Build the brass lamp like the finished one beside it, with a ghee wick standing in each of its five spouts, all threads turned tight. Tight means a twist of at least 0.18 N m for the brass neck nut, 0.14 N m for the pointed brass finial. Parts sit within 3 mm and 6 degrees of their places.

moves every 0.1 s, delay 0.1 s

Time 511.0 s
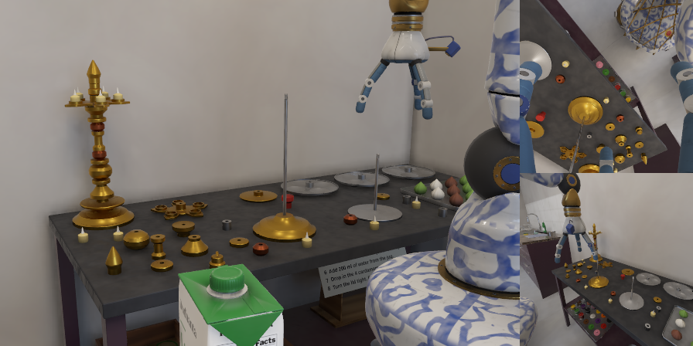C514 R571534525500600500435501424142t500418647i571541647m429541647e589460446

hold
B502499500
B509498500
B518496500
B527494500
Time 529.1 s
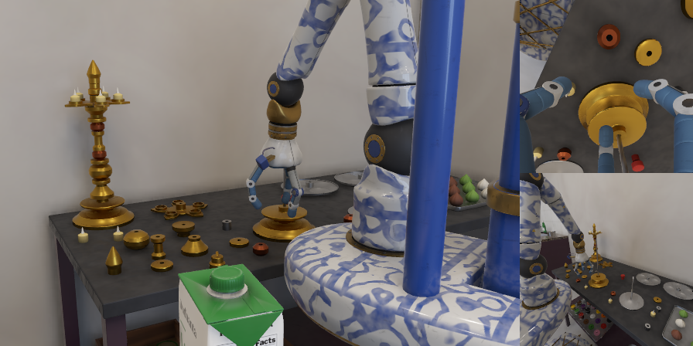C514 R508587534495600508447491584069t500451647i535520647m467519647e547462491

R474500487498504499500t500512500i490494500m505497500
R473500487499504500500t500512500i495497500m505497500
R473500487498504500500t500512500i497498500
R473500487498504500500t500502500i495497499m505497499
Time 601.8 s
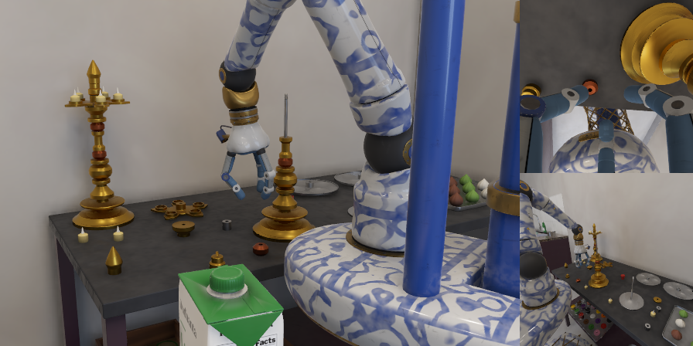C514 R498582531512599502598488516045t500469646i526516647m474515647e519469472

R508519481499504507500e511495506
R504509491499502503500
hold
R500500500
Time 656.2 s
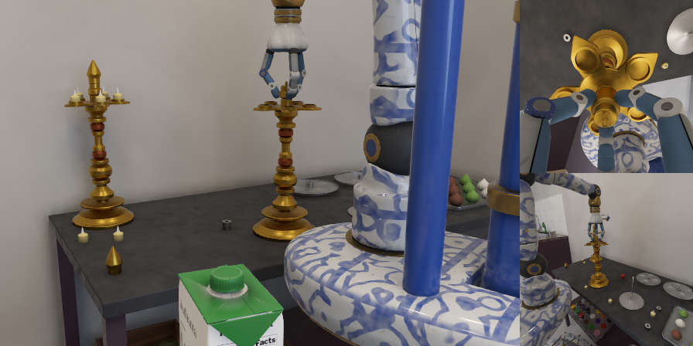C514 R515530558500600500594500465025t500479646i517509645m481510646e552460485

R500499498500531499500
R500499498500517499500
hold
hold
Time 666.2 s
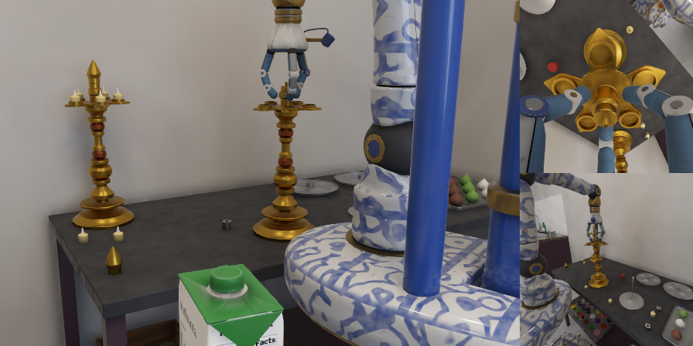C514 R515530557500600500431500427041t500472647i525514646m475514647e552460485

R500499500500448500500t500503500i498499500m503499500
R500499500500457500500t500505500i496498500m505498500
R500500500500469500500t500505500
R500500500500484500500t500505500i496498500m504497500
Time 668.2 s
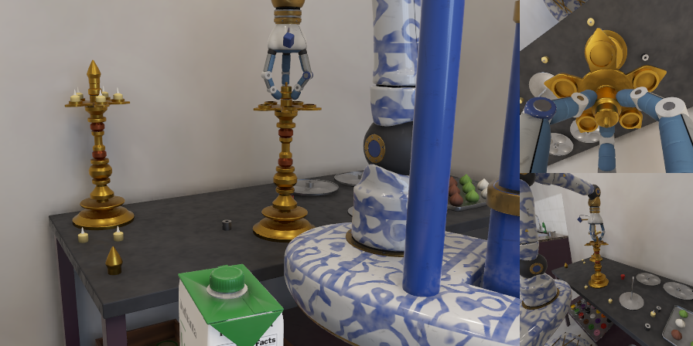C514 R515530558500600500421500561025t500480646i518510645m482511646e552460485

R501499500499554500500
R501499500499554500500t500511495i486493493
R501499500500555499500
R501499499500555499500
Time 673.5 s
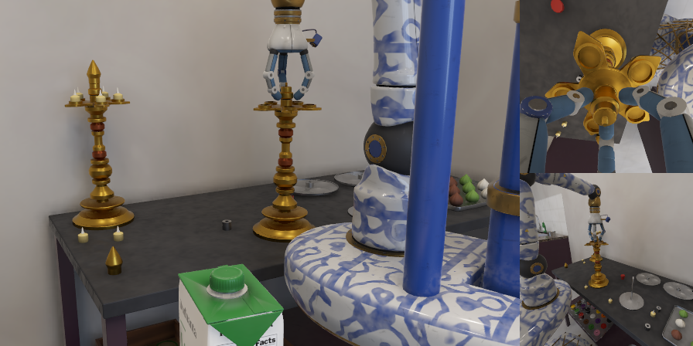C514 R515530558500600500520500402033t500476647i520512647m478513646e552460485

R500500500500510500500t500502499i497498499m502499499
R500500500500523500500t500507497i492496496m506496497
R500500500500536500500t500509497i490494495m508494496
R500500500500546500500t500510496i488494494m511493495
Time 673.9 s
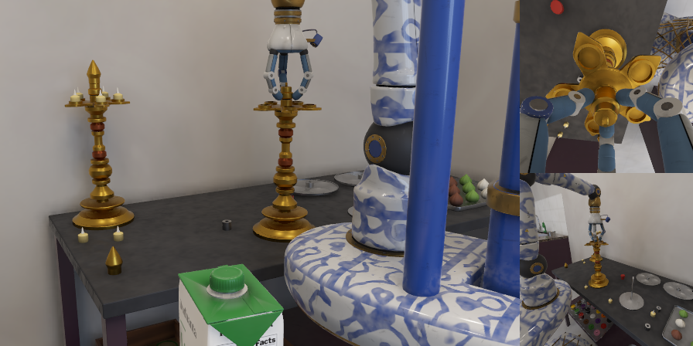C514 R515530558500600500508500400027t500477646i518510646m481511646e552460486

R500499500500551500500t500511496i486494493m512492494
R500499500500552500500t500512495i484493492m514490492
R500499500500552500500t500512495i483492491m515489492
R500499500500552499500i482492490m515489491
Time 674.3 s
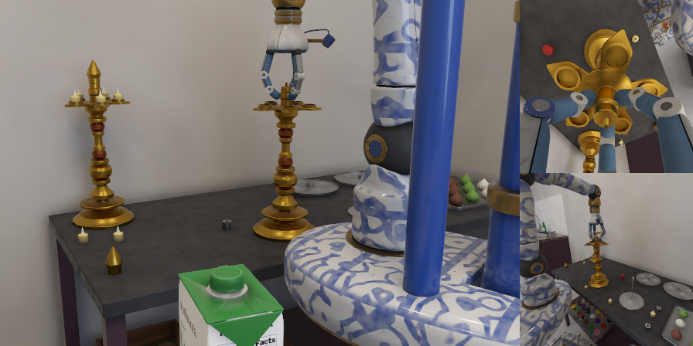C514 R515530558500600500440500420025t500479646i517509646m482512646e552460485

R500499500500552499500i483493491m515489492
R500499500500552500500t500511495m514489492
R500499500500552500500
R500499500500552500500i484494492
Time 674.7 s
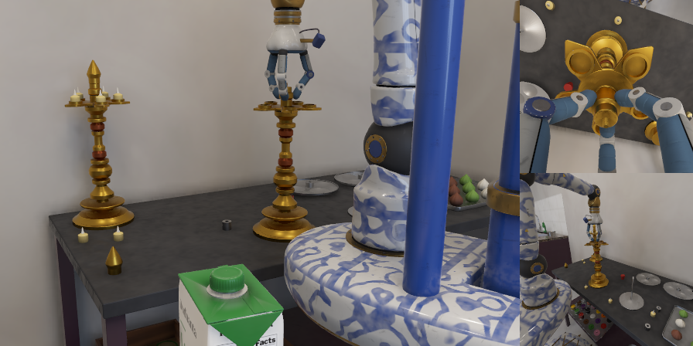C514 R515530557500600500401500486025t500479646i517509646m482512645e552460485

R501499501500552500500m513490493
R501499500500552500500t500510496
R501499500499552500500
R501499500500552500500
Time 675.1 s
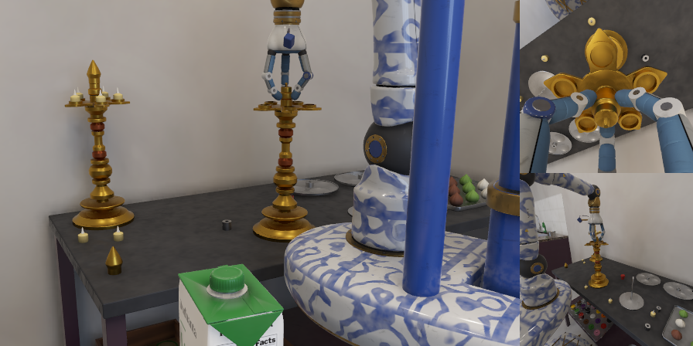C514 R515530557500600500425500567025t500480646i517509646m482512646e552460485

R501499500500552500500
R502499500500551500500
R502499500500552500500i484495493m512489493
R502499500500552500500
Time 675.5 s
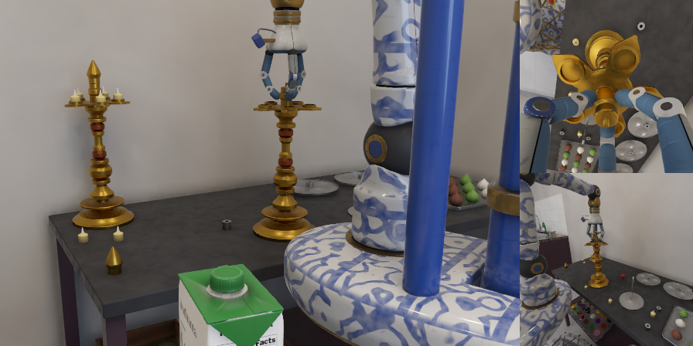C514 R515530558500600500493500600025t500480646i517509646m482512645e552460485

R502499500500552500500
R502499499499552500500t500509496i484496492m511489493
R501499499499552500500m510490494
R501499499500552499500i484497493
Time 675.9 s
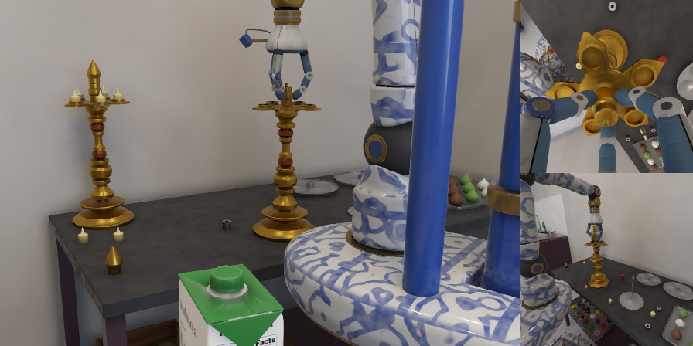C514 R515530558500600500557500582025t500479646i518509646m483512645e552460485

R501499499500552499500i483497493m510489494
R501499499500551500500
R501499499500543500500i482499492m509487493
R501499498500534500500i481501492
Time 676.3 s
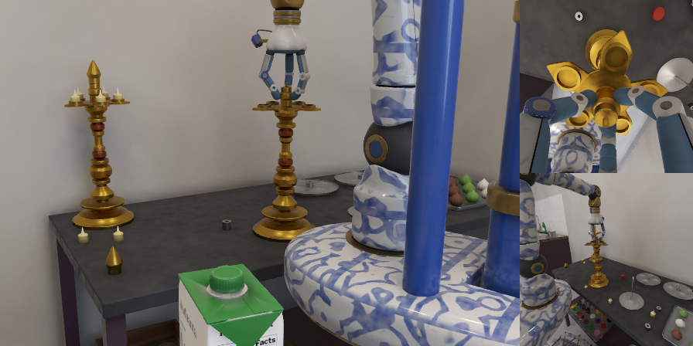C514 R515530558500600500598500520025t500480646i518507646m483513645e552460486

R501499498500529500500
R501499498499528500500i481503493m508486494
R501499498499528499500
R500499498500529499500i480504492m508485493
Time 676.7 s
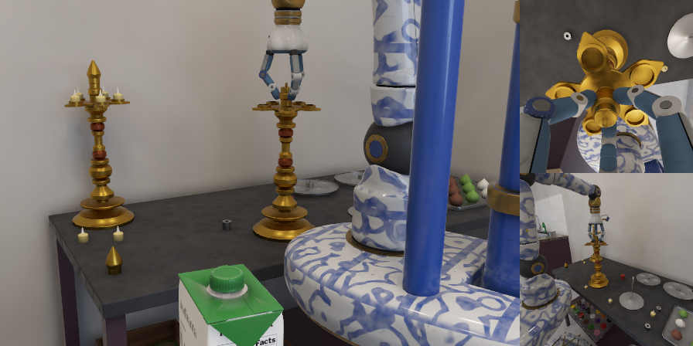C514 R515530558500600500596500474025t500480646i519506646m484513645e552460485

R500499498500529500500
R500500500500526500500t500512495i485494492m506485494
R500500500500517500500i485492492m506485494
Rt500513494m507484494
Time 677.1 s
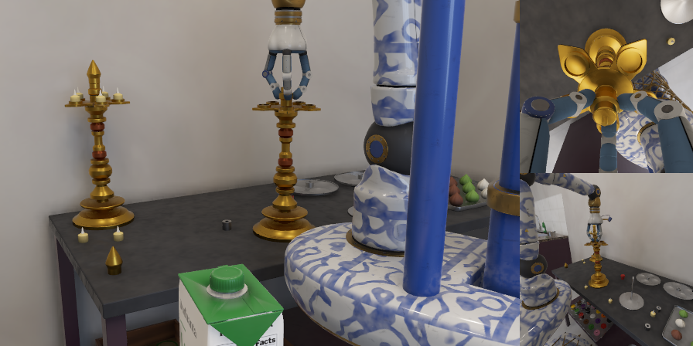C514 R515530557500600500578500438024t500478646i514513645m485512645e552460485

hold
Ri484492492m506484494
Rt500510496i488494494m507492496
Rt500504499i496498499m502496499
Rt500499500i500501500m499500500
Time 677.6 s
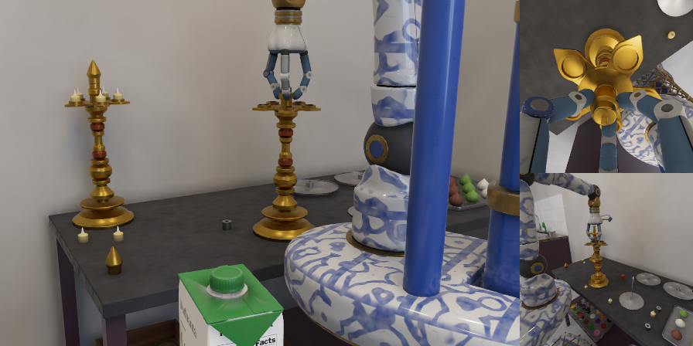C514 R515530557500600500575500434025t500477646i515512645m486513645e552460485

Ri501501500m498500500
Rt500498500m498500500
Rt500498500i502501500m498500500
Rt500494500i506503500m494501500
Rt500495500i508502500m491501501
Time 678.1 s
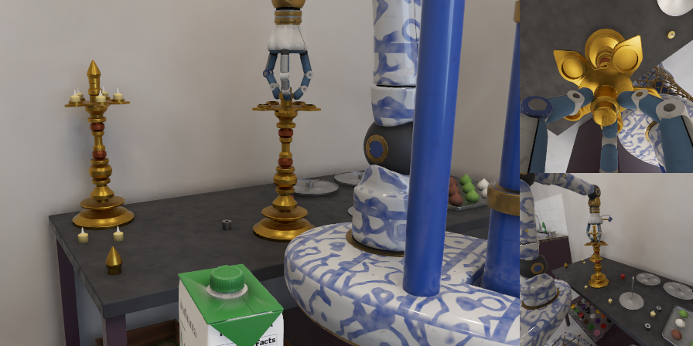C514 R515530557500600500575500433030t500475647i517514646m483514645e552460485

hold
Ri504500501
Ri502500501
hold
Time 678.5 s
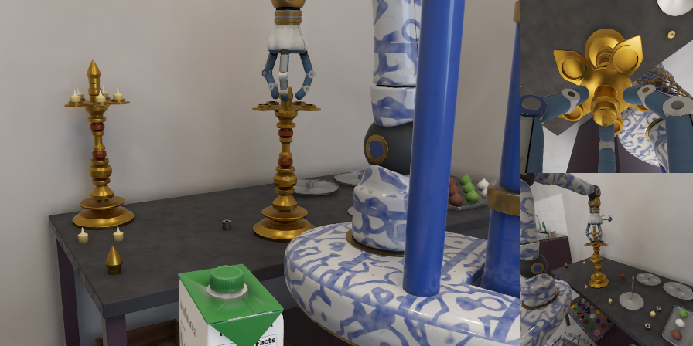C514 R515530557500600500575500433043t500470647i525515647m475515646e552460485

Ri501500500
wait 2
R499492498
R499485494
R496485480
R491491467500499500500t500503500i498498500m501499501
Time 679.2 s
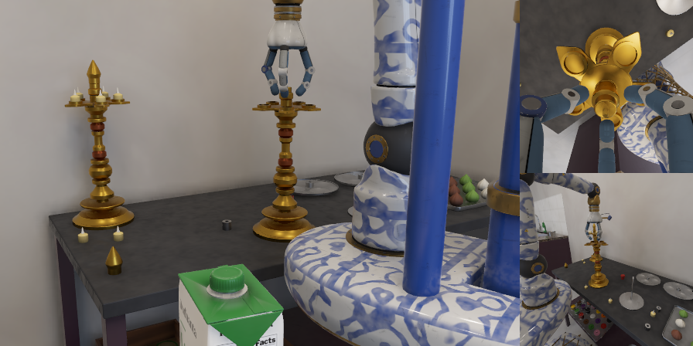C514 R515527556500600500575500433044t500470647i526515647m475515646e553460484

R481499462500491500500t500503499i497498499m502498499
R469507464499482500500t500508498i490494497m509494497
R457517467499474500500t500501500i499499500m501499500
R449525468499467500500t500505499i494497498m506496498
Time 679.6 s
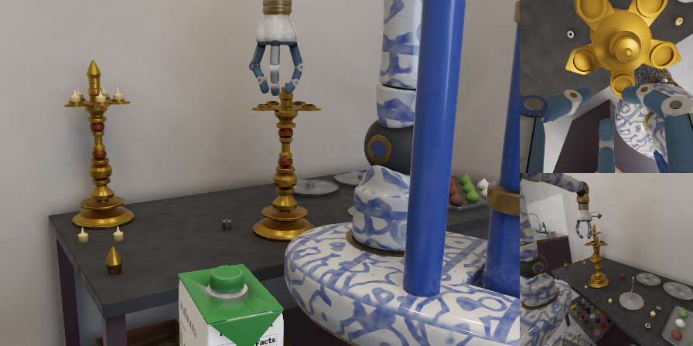C514 R506526542500600500583500444036t500474646i522513646m478513645e557460477

R448531470500464500500t500498502i503502502m497502502
R450537471500463501500t500498501
R452542472499463501500
R453544474499464501500
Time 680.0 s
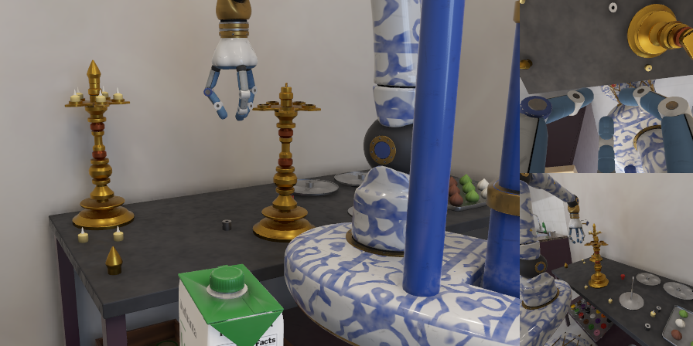C514 R485539529501600500600499492034t500475647i522513646m478513646e549460482

R454545475500464501500
R454544475500464502500
R454544474499464502500e460516521
R454545474499463501500
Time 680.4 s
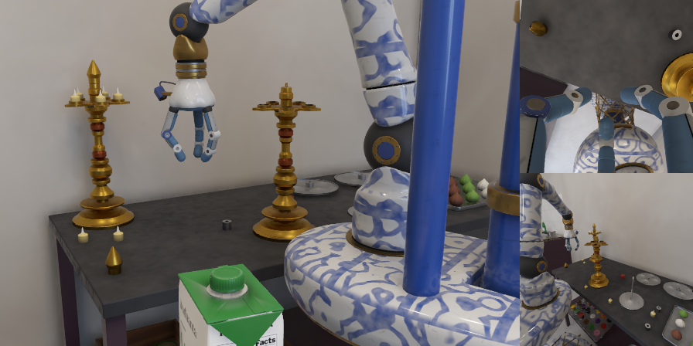C514 R464558518501600500589499545037t500473647i523513647m477514647e533464490

R454545475500463501500
R454545475500464502500
R456542476499466502500
R460538479499469502500
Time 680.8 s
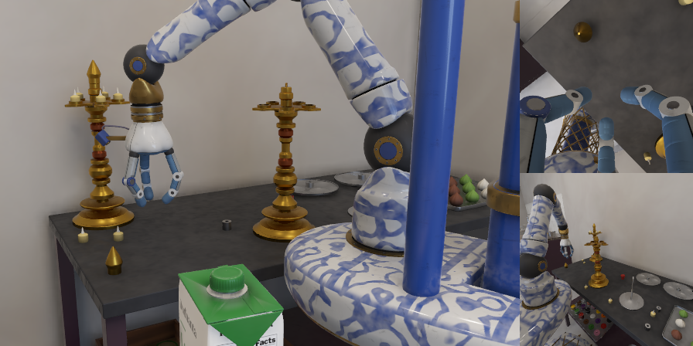C514 R444578506501600500553499585037t500473647i523513647m477514647e514475498

R469530484500476502500
R479521489500484501500
R490511495500492501500
R497504499500497501500
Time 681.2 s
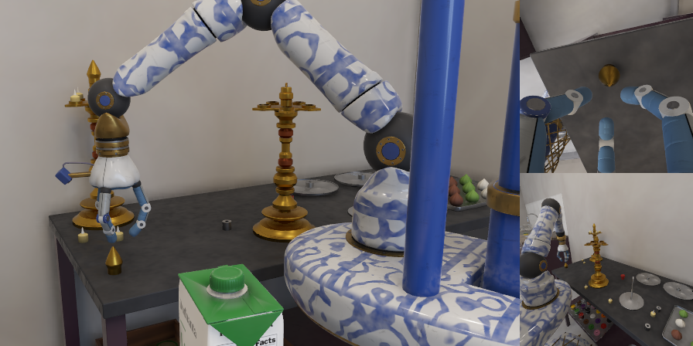C514 R431591499501600500520500598037t500473647i523513647m477514647e500486500

hold
hold
hold
hold
R497506502
